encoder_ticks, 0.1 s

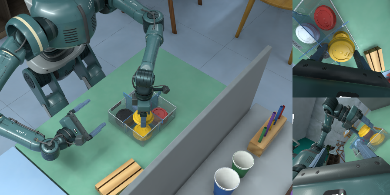R joints 47 71 -59 91 -10 72 -55, 433 -238 992, 1 100 1, 71 0 -71, 94. L joints 92 -5 -96 56 -85 86 -79, 524 -67 898, 0 -1 -100, 65 -76 1, 82. Torso joints 344. Base. Camera 1116 -802 2072, -41 52 -75, 76 65 3
2584,2852,1379,3081,1935,2871,1423,94,3091,1996,958,2685,1077,3021,1150,82,344,0,0,2048

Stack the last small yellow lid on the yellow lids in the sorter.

2584,2852,1379,3081,1935,2871,1423,94,3067,1994,945,2680,1065,2999,1149,80,344,0,0,2048
